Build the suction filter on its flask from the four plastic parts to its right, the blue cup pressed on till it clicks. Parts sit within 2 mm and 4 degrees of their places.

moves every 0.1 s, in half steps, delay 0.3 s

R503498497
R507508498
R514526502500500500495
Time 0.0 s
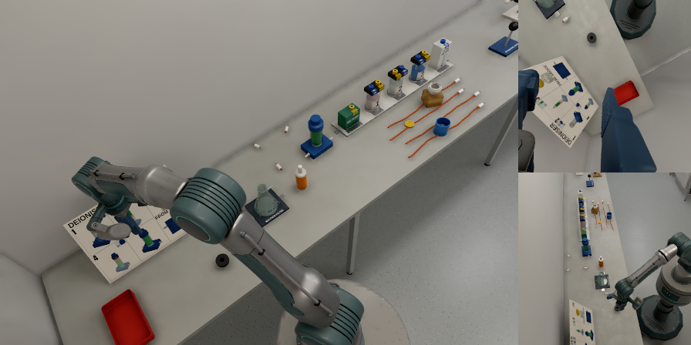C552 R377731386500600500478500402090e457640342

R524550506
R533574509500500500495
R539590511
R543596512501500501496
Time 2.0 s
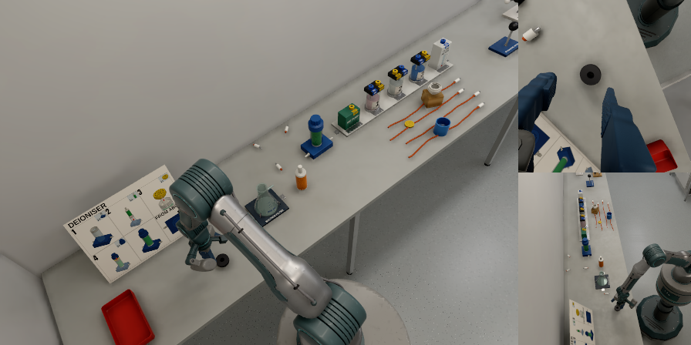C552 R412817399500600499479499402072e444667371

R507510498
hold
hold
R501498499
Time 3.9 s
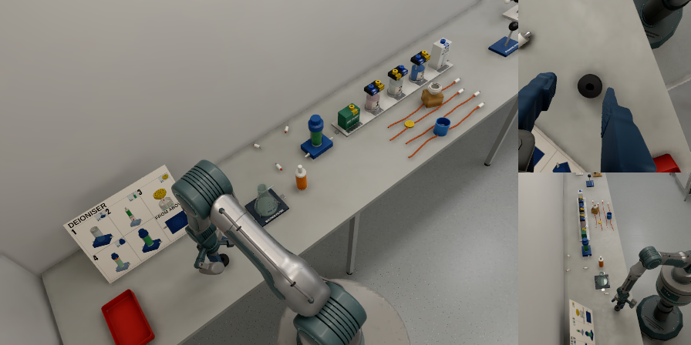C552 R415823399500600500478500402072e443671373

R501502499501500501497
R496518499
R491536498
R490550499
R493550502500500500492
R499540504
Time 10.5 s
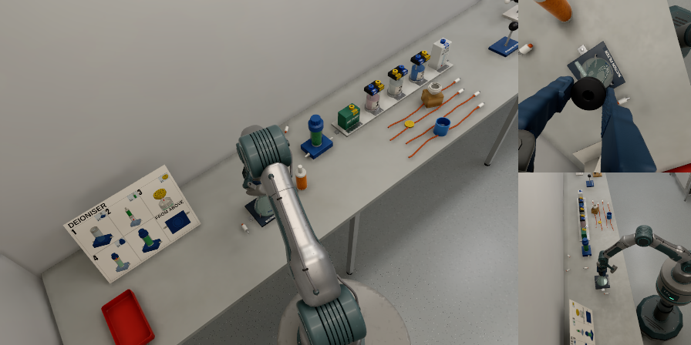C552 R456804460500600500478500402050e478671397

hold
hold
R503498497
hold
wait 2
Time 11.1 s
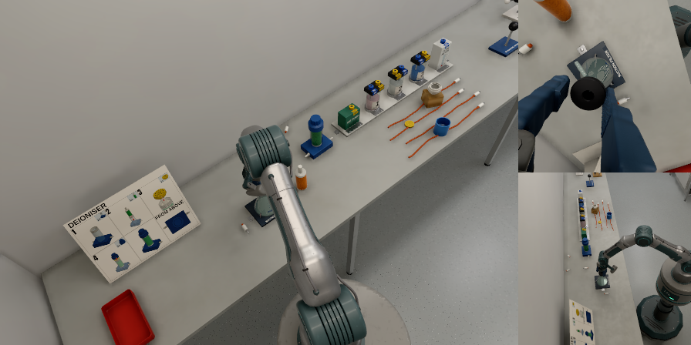C552 R456805460500600500478500402064e478671397

hold
R500484494
R503468494500500500503
R511446497500504500500
R526436505500510500506
R554442518500514500500
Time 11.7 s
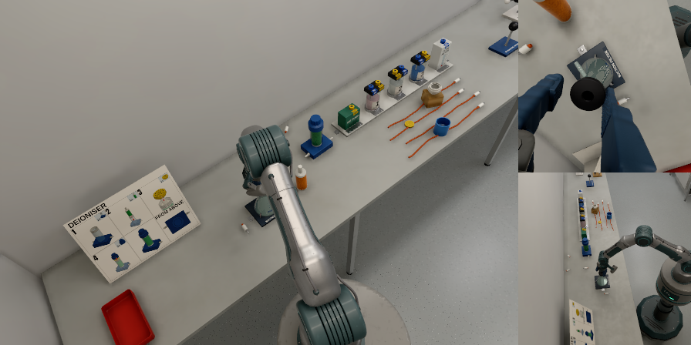C552 R456803460500600500478500402064e478669396

R583460528500518500503
R600480533500520500500
R600492533500520500504
R593500532500518500500
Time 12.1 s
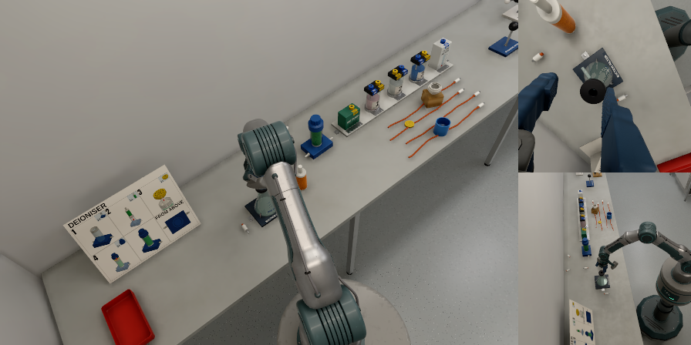C552 R463792462500600500471500404073e485663394

R585504526500516500500
R566504520500512500500
R546502515501508499500
R523500505
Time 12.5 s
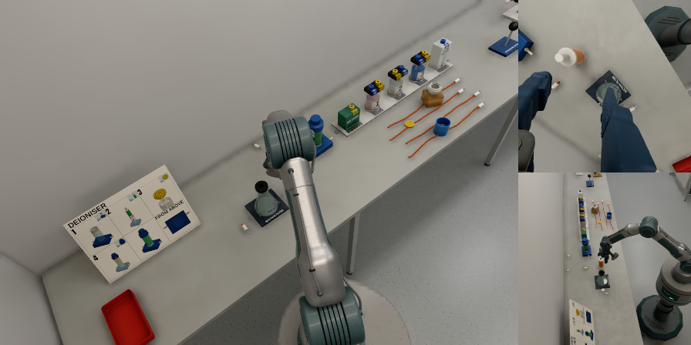C552 R483791469499600500458500409078e495665397

R510498498501502499500
hold
hold
R500498497
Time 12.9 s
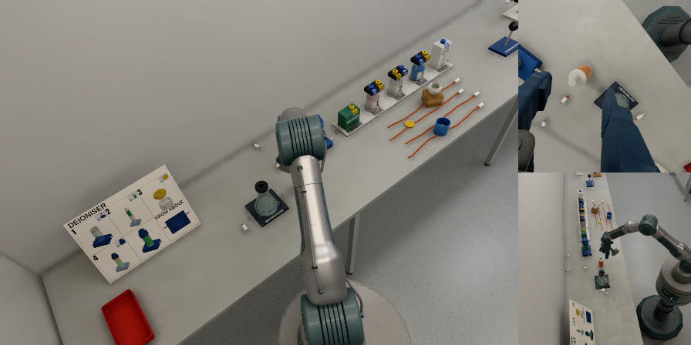C552 R491792472500600500453500412078e498666398

B498497500
B494492500
B489486500
B485480500
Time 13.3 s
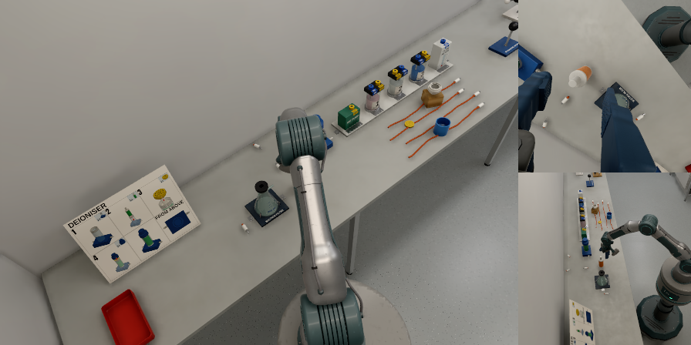C552 R491792472500600501453500412078e499666398

B481474500
B476469500
B472464500
B469460500
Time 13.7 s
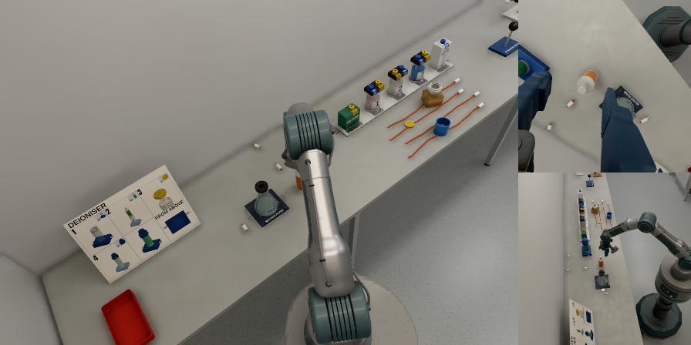C552 R499792478500600501453500412078e506666405

B466455500
B463451501
B460448501
B458446500
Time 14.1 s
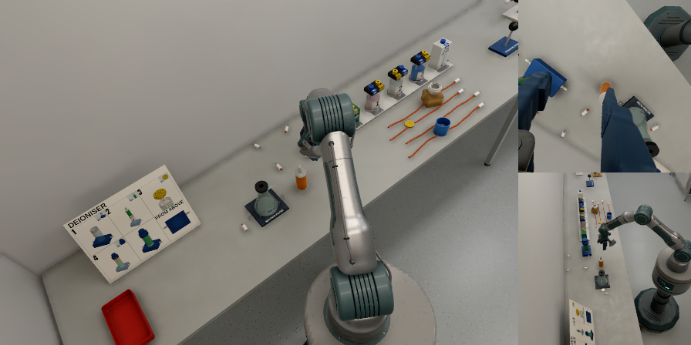C552 R515792491500600501453500412078e522666418

B457443500
B455441500
R501498499 B454440500
B454440500
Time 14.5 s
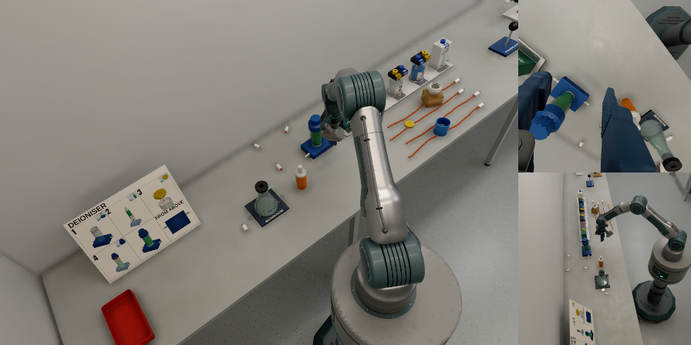C552 R536792509500600501453500412078e543666436

B454440500
B454440500
B455441500
B457443500
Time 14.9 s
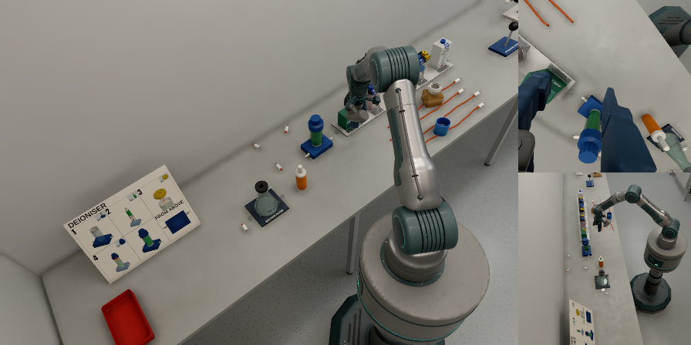C552 R560792530500600500453500412078e567666456

B459446501
B461449501
B464453500
B467457500
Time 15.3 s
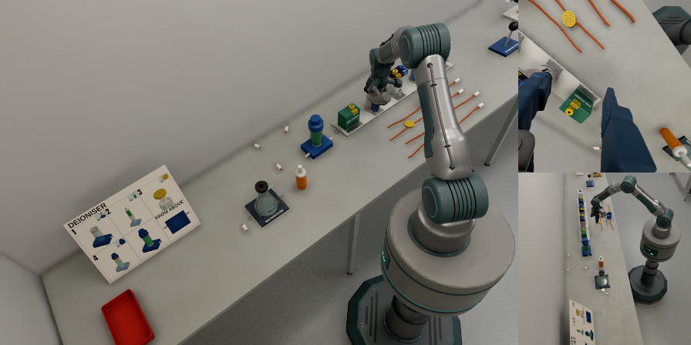C552 R583792549500600500453500412078e590666476

B470461500
B474465500
B478470500
B482476500
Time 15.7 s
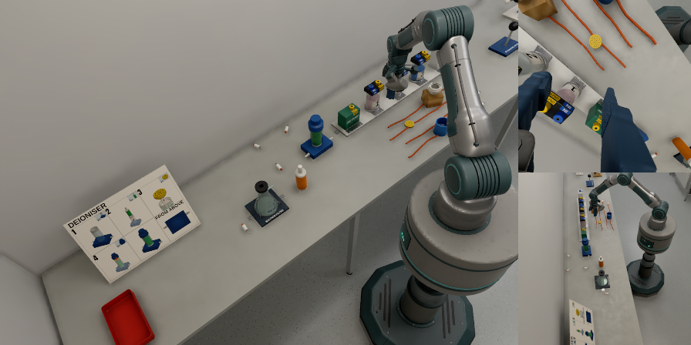C552 R600792564500600500453500412078e607666491

B486482500
B490488500
B495494500
hold
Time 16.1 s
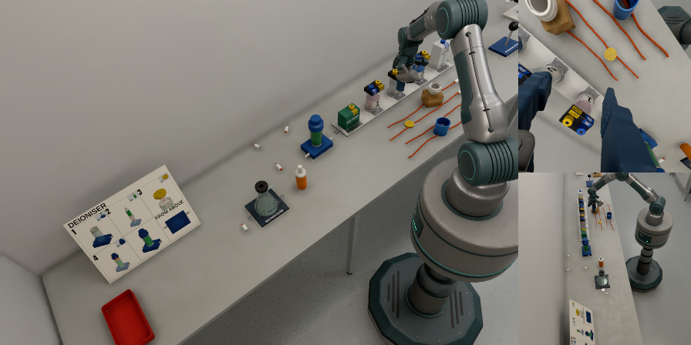C552 R610792573500600500453500412078e617666499

hold
hold
hold
hold
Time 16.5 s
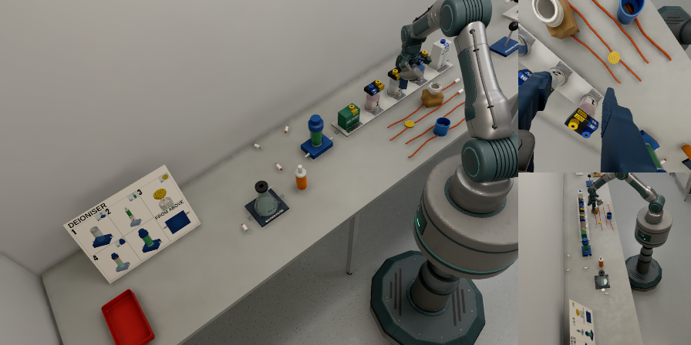C552 R612792574500600501453500412078e619666500

hold
hold
R519506504500504500500
R540514510500510500500
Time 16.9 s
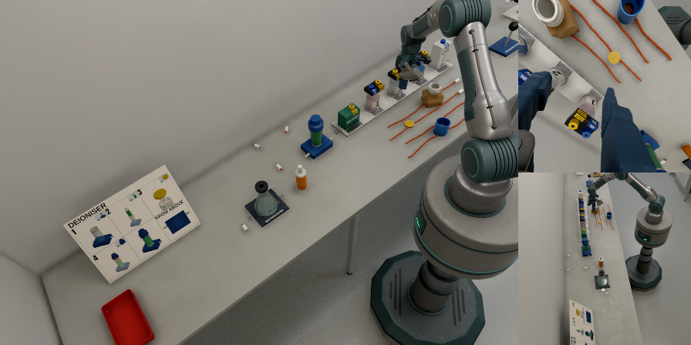C552 R612792574500600500453500412078e619666501

R567526519500514500500
R583534528500518500500
R595540530500520500500
R596540532500520500500
R590538529500518500500
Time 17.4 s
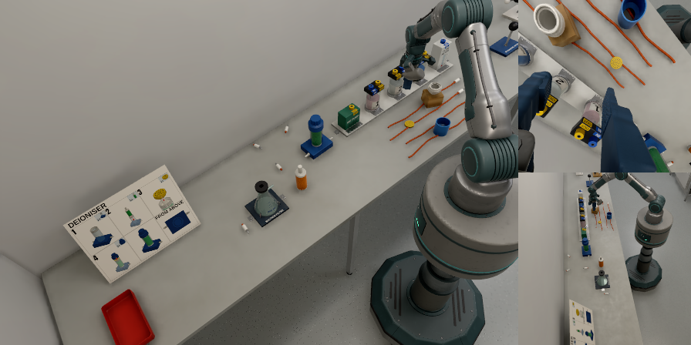C552 R621796577500600500447500415078e625672505

R580536528501518499500
R567528524501514499500
R553520519501512499500
R533512511
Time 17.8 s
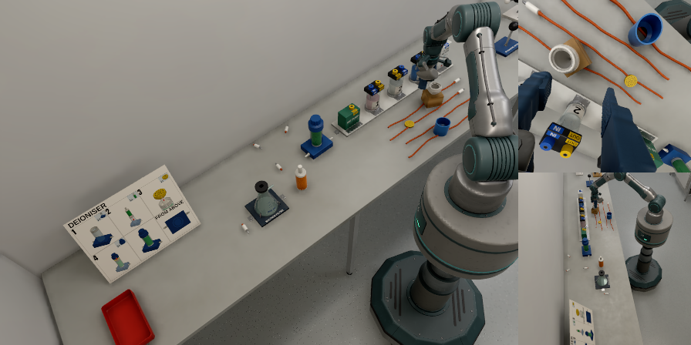C552 R640805584499600499435499424078e635683510

R520506505503504500500
R509500502
hold
R501498499
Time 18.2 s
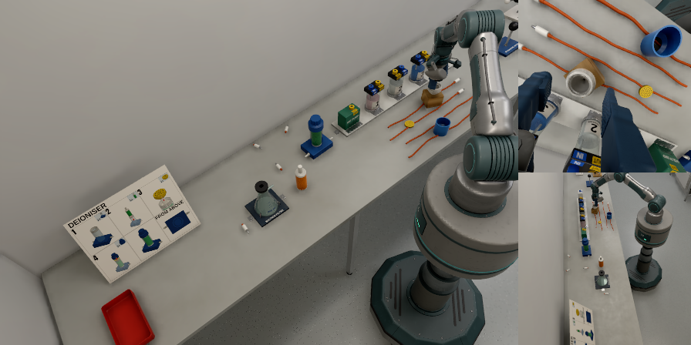C552 R650810588500600499430499428078e640688512

hold
hold
hold
hold
hold
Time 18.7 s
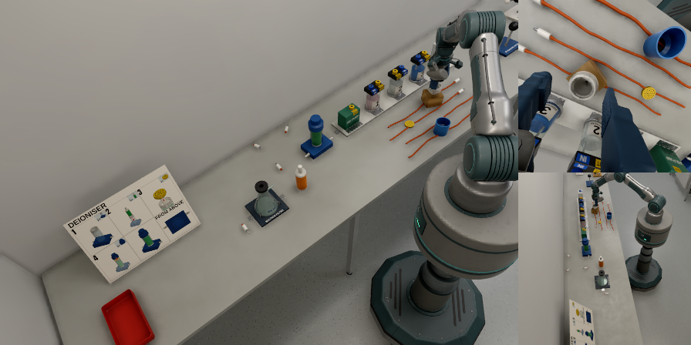C552 R651810588500600500430500429078e640688512

hold
R500512506
R501528514500500500496
R501542514
R502542507500500500491
R504536501
R504526501
R504512501
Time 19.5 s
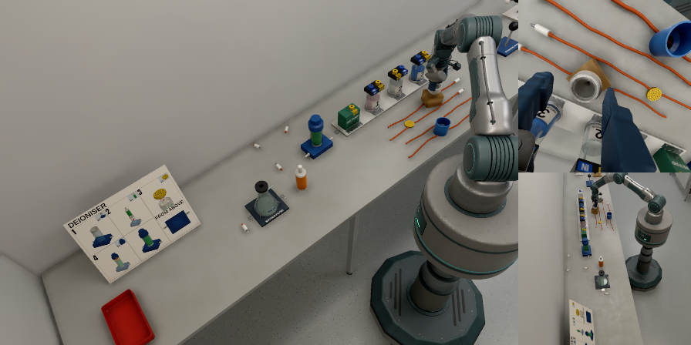C552 R651816591500600500430500429070e640696515

hold
hold
hold
R500496497500500500486
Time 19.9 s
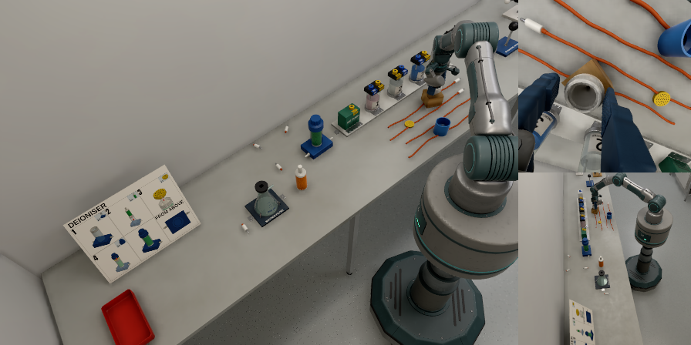C552 R651822591500600500430500429069e641700516

hold
hold
hold
hold
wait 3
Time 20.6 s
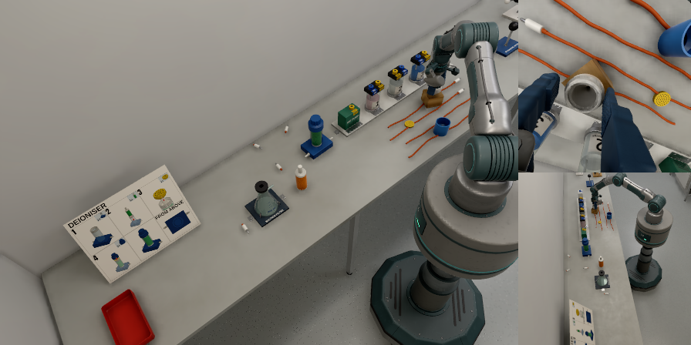C552 R651821591500600500430500429069e641700516

hold
hold
R501476499500500500495
R501454499
R500432497
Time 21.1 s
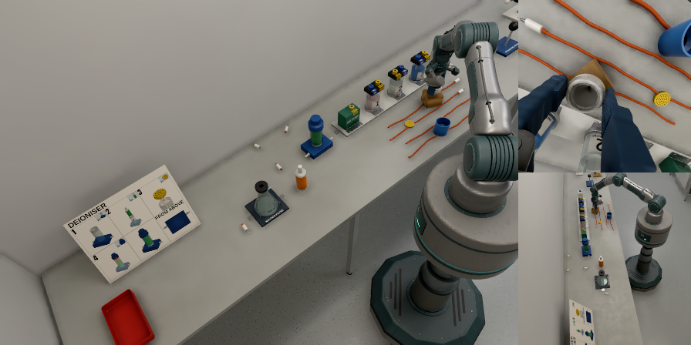C552 R651821591500600500430500429058e641700516

R493428490500502500500
R464436475500506500500
R432456456500508500500
R409470443499510499500
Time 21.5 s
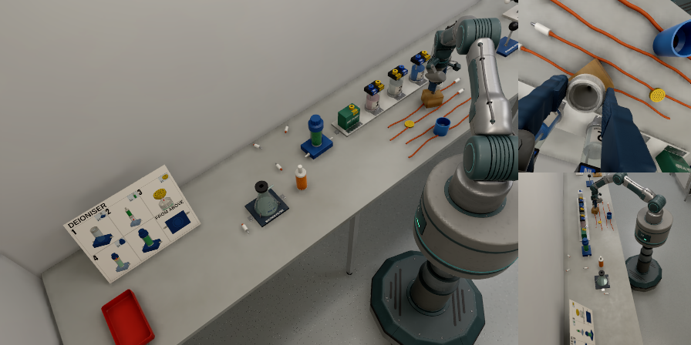C552 R651812591500600500430500429058e640691513

R404474439499512499500
R404476439499512501500
R404476439499512501500
R404476439499512501500
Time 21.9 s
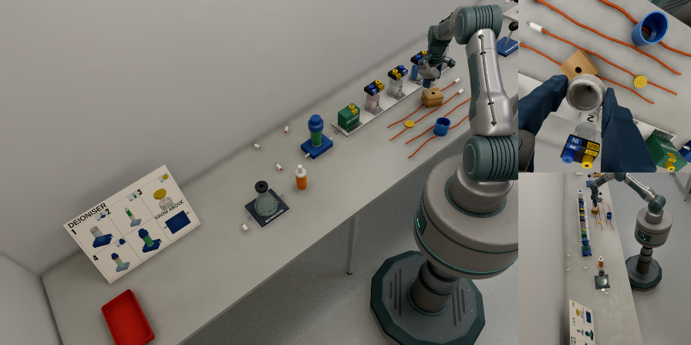C552 R636803583501600500425501434058e630677508

R403478437499512501500
R404478439499512501500
R404478439499510501500
R404478439499510501500
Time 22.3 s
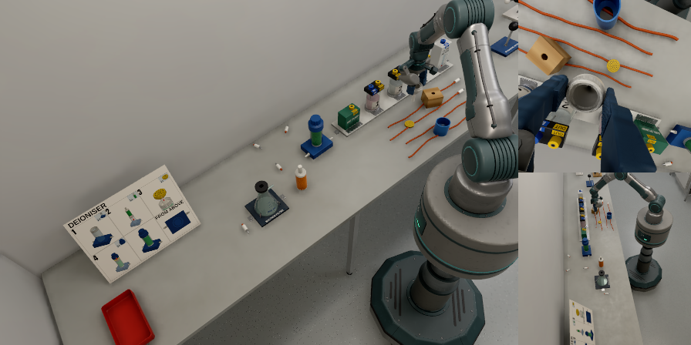C552 R616799571501600500420501441058e619667501

R404480436499512501500
R403478437501512501500
R404478439501512501500
R404478439499512501500
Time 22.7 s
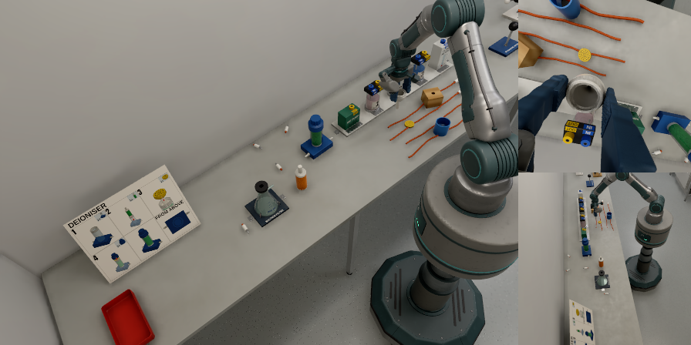C552 R595795558501600500415501447058e608660494

R404480439499512501500
R404480439499512501500
R404480439499512501500
R406478437499510501500
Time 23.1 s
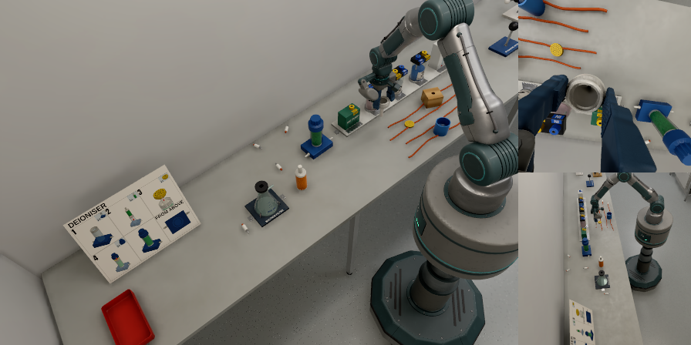C552 R575791546501600500411501455058e597656486

R406480437499510501500
R403480437499512501500
R401478439499512501500
R404478439500512503500
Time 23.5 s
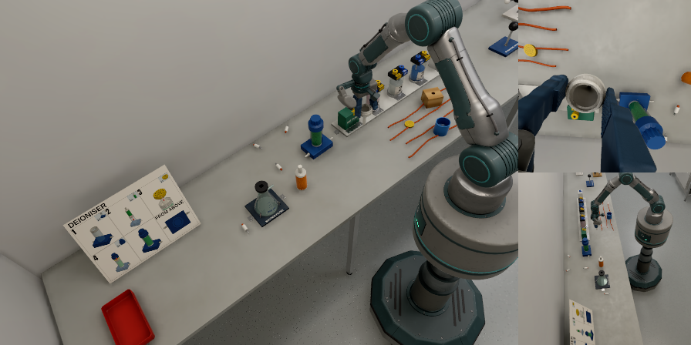C552 R554788534501600500407501463058e587653478

R404478439501512501500
R404478439500512500500
R403480437499510501500
R404480439499510501500
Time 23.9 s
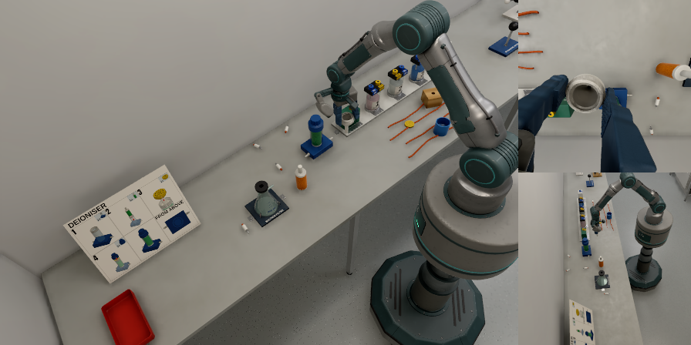C552 R534784522500600500404500471058e578653470

R404480439499512501500
R404480439499512501500
R404480439500512503500
R406480437500512503500
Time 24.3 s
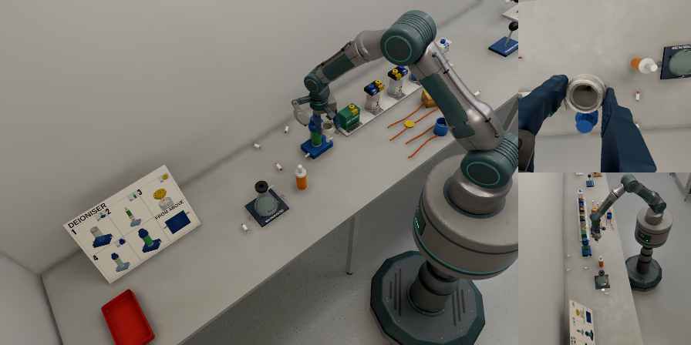C552 R513780509501600500402501479058e569655463

R406482437500512500500
R403486437500510500500
R401494439500510503500
R401500442500512503500
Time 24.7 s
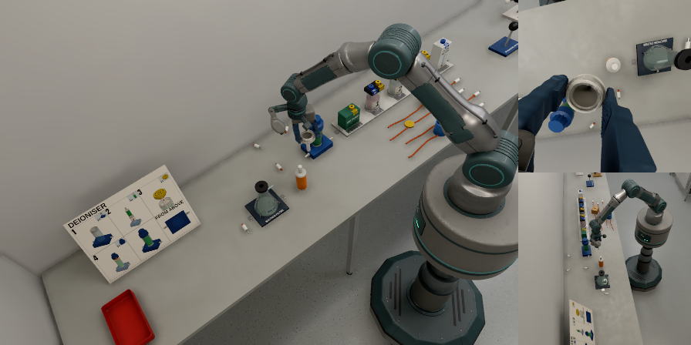C552 R493777497501600500401501488058e559660456

R404502441500512503500
R409502446499510501500
R419502449499510501500
R433500457500508503500
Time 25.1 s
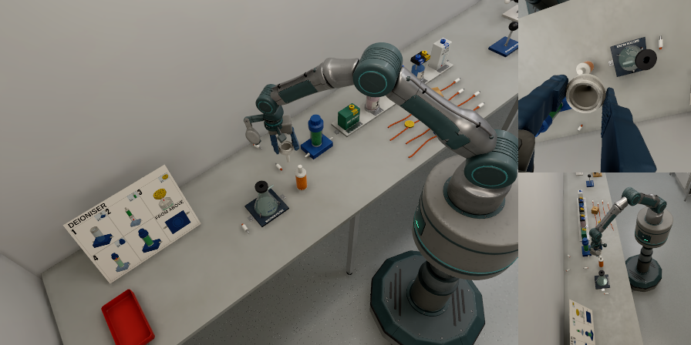C552 R472776485501600500400501497058e548670450

R449500467501506501500
R468498479
R481500488499502501500
R491498495
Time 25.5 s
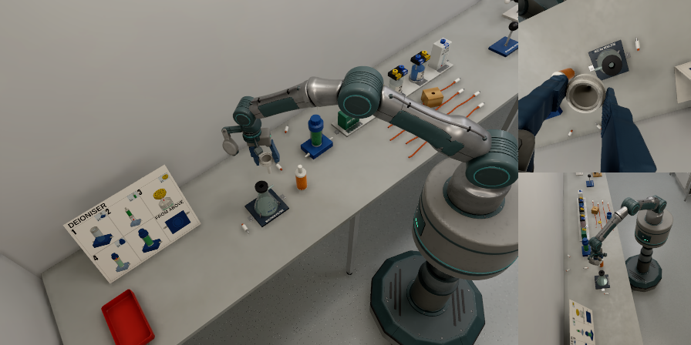C552 R455777476500600500400500503058e540682446

hold
R501496499
hold
hold
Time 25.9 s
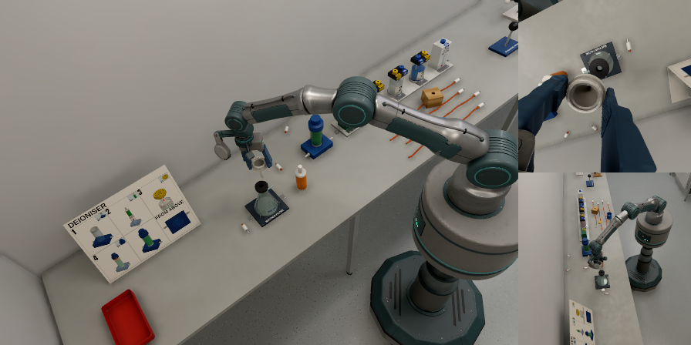C552 R451777473500600499400500505058e538685446

hold
R504496498
hold
hold
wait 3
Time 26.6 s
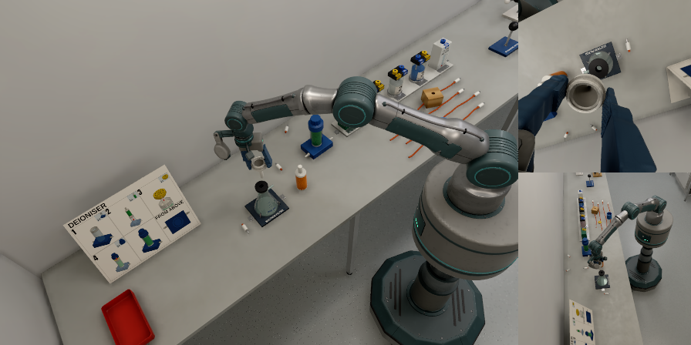C552 R451777473500600499400500505058e538685446

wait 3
R504498498
R503502494
R499504486501500501500
R498508479
R498510476503500500500
R498512476501500501500
R498512479501500501500
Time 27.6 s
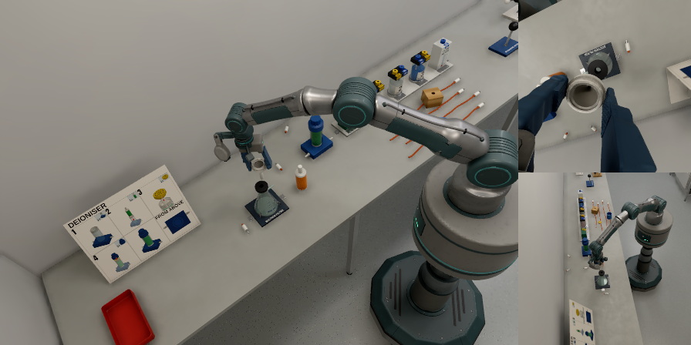C552 R451779471500600500400500505058e538684444

R499512486
R501514493
R501516499
R503524500
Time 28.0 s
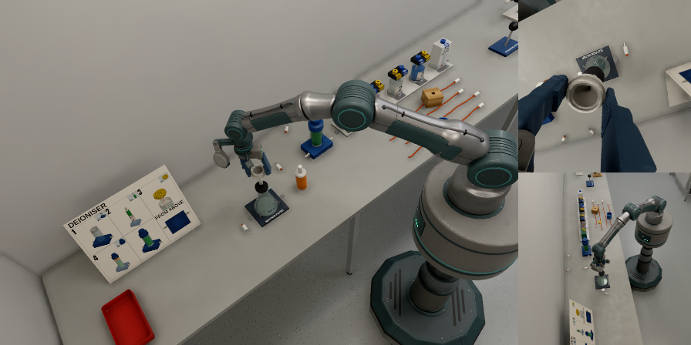C552 R450782467499600501400499505058e537685442

R503532500
R503538500
R503540500
R504538498501500501500
